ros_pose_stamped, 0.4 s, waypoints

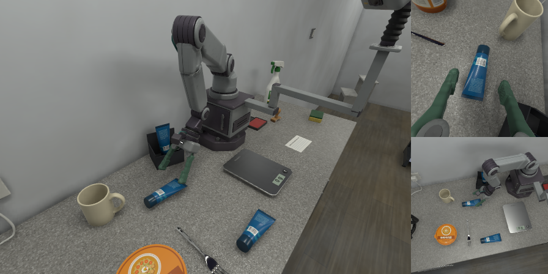R 368 79 74, 61 0 -80, 0 -100 0, 80. Camera 682 477 539, -64 -54 -54, -65 76 2
pose: {position: {x: 0.3680, y: 0.0790, z: 0.0745}, orientation: {x: 0.948, y: 0.002, z: 0.319, w: 0.001}}
gripper: {position: 0.0798}

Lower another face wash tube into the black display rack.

pose: {position: {x: 0.3840, y: 0.0795, z: 0.0219}, orientation: {x: 0.940, y: 0.002, z: 0.340, w: 0.003}}
